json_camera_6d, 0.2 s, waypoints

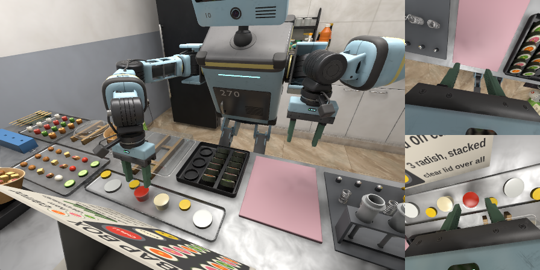R -189 132 557, -2 91 41, -92 -18 36, 56. L 295 13 563, 3 85 53, -92 -18 35, 56. Base. Camera 1273, -5 -84 -54
{"right": {"position": [-0.189, 0.132, 0.557], "rotation": [-0.402, 0.366, -0.839, -0.915, -0.176, 0.362], "gripper": 0.056}, "left": {"position": [0.295, 0.013, 0.563], "rotation": [-0.393, 0.500, -0.772, -0.919, -0.184, 0.349], "gripper": 0.056}, "base": [0.000, 0.000, 0.000]}

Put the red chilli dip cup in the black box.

{"right": {"position": [-0.190, 0.141, 0.552], "rotation": [-0.403, 0.356, -0.843, -0.915, -0.175, 0.363], "gripper": 0.056}, "left": {"position": [0.304, 0.012, 0.556], "rotation": [-0.392, 0.522, -0.758, -0.919, -0.177, 0.353], "gripper": 0.056}, "base": [0.000, 0.000, 0.000]}
